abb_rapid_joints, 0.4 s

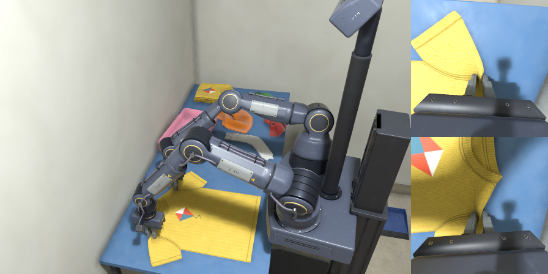R joints -10 86 14 47 -40 58 -59, 606 5 14, 0 0 -100, 99 10 0, 14. L joints -3 70 -26 70 8 40 83, 575 268 14, -1 0 -100, 100 10 -1, 14. Torso joints 571. Base. Camera 28 1018 1159, 30 -74 -60, -93 -36 -3
T_ROB_R: MoveAbsJ [-9.9,86.3,13.7,47.2,-40.2,58.3,-59.2], vmax, fine, tool0;
T_ROB_R: g_MoveTo 13.6;
T_ROB_L: MoveAbsJ [-2.8,69.9,-26.4,69.9,7.7,40.5,83.4], vmax, fine, tool0;
T_ROB_L: g_MoveTo 13.7;
Set_torso [571.4];
Set_base [0.0,0.0,0.0];

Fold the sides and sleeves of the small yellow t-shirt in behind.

T_ROB_R: MoveAbsJ [-9.7,86.5,13.7,47.4,-40.3,57.6,-59.2], vmax, fine, tool0;
T_ROB_R: g_MoveTo 6.6;
T_ROB_L: MoveAbsJ [-3.0,70.1,-26.5,70.2,7.7,39.7,83.6], vmax, fine, tool0;
T_ROB_L: g_MoveTo 6.8;
Set_base [-0.2,-0.1,0.0];
